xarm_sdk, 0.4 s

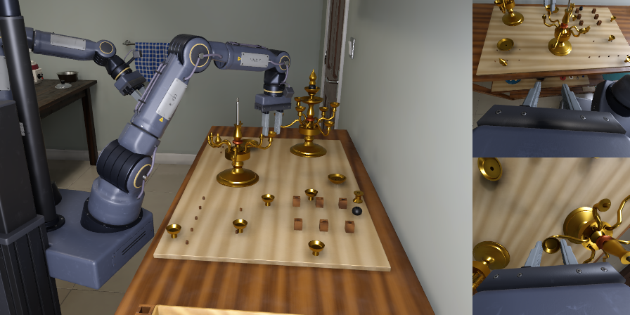R 492 -469 160, -3 3 -100, -77 63 4, 36. L 418 -67 229, 7 -68 -73, -99 -10 0, 42. Base. Camera -794 -830 581, 87 33 -36, 35 -94 0
right.set_servo_cartesian([492.1, -469.2, 159.6, 177.5, 0.1, -129.3])
right.set_gripper_position(276)
left.set_servo_cartesian([417.6, -67.0, 229.4, -179.8, -43.0, -84.1])
left.set_gripper_position(327)
base.move(0.0, 0.0, 0.0)

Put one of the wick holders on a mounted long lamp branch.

right.set_servo_cartesian([492.2, -469.1, 159.4, 177.5, 0.1, -129.3])
right.set_gripper_position(390)
left.set_servo_cartesian([417.6, -67.1, 229.4, -179.8, -43.0, -84.1])
